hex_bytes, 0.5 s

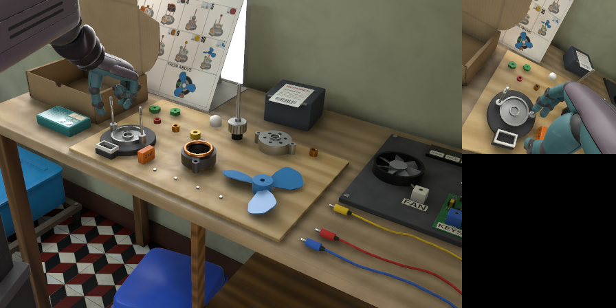R -226 454 941, -7 99 9, 69 -1 72, 40, tips 15 19 125, 24 74 126, 6 74 125, -10 40 65, -21 39 59. Base. Camera 583, 2 51 86, 100 -3 0

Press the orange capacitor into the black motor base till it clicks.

78185E7E57AE7A9C93949800800800800800800800800800800800800800800800800800800
